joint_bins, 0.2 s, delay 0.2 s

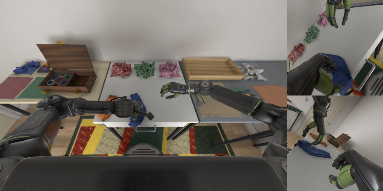R joints 52 60 -75 98 140 -36 -84, 445 -140 851, 12 48 -87, 22 85 49, 24, tips 15 27 124, 21 66 125, 4 67 125, -13 67 122, -27 68 110. L joints 56 31 -86 131 33 -92 75, 324 36 827, -16 6 -99, -93 33 17, 45, tips 15 -17 124, 21 -77 126, 4 -77 125, -13 -77 122, -28 -80 109. Torso joints 400. Base. Head 0 55. Camera 94 -2 1362, 57 0 -82, 0 -100 0

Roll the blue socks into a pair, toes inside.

128 128 128 128 128 128 128 64 128 128 128 128 128 128 128 128 128 128 128 128 128 128 128 129 125 130 118 139 129 122 121 128 128 128 128 128 128 128 128 128 128 128 128 128 128 128 128 128 128 128 128 128
